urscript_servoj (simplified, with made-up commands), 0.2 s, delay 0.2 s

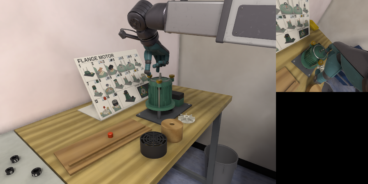R joints -2 96 117 -36 -94 84, 666 -79 1032, 0 3 -100, 9 -100 -3, 33, tips 16 12 112, 15 84 113, 7 36 87, -9 32 78, -18 32 70. Torso joints 667. Base. Camera 296 501 1194, 58 -74 -33, -80 -60 -4
servoj([-0.0414, 1.6841, 0.117, -0.6200, -1.6376, 1.4643])
rq_move(164)
set_thumb([0.016, 0.012, 0.112])
set_index([0.015, 0.084, 0.113])
set_middle([0.007, 0.036, 0.087])
set_ring([-0.009, 0.032, 0.078])
set_little([-0.018, 0.032, 0.070])
set_torso([0.667])
set_base([0.000, 0.000, 0.0000])

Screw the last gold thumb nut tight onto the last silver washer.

servoj([-0.0167, 1.6904, 0.082, -0.5813, -1.4583, 1.2059])
rq_move(204)
set_thumb([0.017, 0.021, 0.104])
set_index([0.016, 0.074, 0.105])
set_middle([0.007, 0.036, 0.086])
set_ring([-0.009, 0.031, 0.077])
set_base([0.000, 0.000, -0.0004])
